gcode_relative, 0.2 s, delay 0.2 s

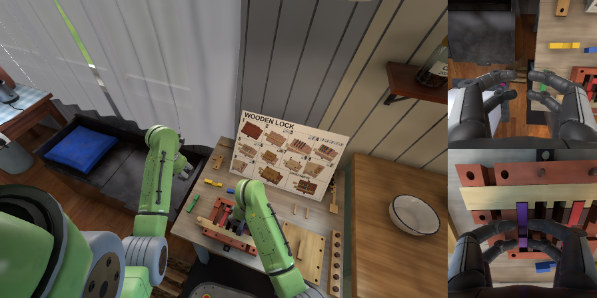R 394 8 849, 0 -1 -100, 12 99 -1, 16, tips 18 -17 130, 18 15 129, -18 16 130, -18 -16 131. L 487 299 960, 16 4 -99, -11 -99 -6, 15, tips 18 15 131, 18 -16 130, -18 -16 131, -18 16 131. Base. Camera 106 19 1657, 61 15 -78, 24 -97 0

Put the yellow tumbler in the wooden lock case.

T1 G91 G1 X-0.2 Y0.2 Z4.9 A0.0 B0.0 C0.0 S20.2
T1 M100 (thumb) 0.0 -0.5 1.0
T2 G91 G1 X0.0 Y0.0 Z0.0 A0.0 B0.0 C0.0 S14.9
